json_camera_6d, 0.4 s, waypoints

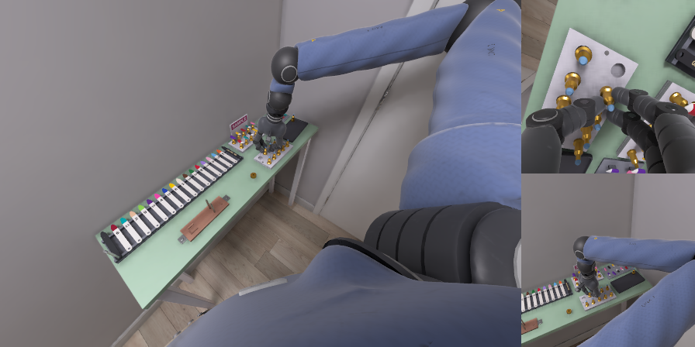R 25 -116 784, -13 48 87, -95 -31 2, 3, tips 0 -15 177, 15 13 179, -15 9 177. Base. Camera 571, 0 -64 -77
{"arm": {"position": [0.025, -0.116, 0.784], "rotation": [-0.275, 0.821, -0.501, -0.952, -0.305, 0.022], "gripper": 0.003, "thumb": [0.000, -0.015, 0.177], "index": [0.015, 0.013, 0.179], "middle": [-0.015, 0.009, 0.177]}, "base": [0.000, 0.000, 0.000]}

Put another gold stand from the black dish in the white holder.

{"arm": {"position": [0.025, -0.114, 0.785], "rotation": [-0.275, 0.821, -0.501, -0.952, -0.306, 0.021], "gripper": 0.010, "thumb": [0.000, -0.018, 0.177], "index": [0.015, 0.017, 0.179], "middle": [-0.015, 0.013, 0.177]}, "base": [0.000, 0.000, 0.000]}
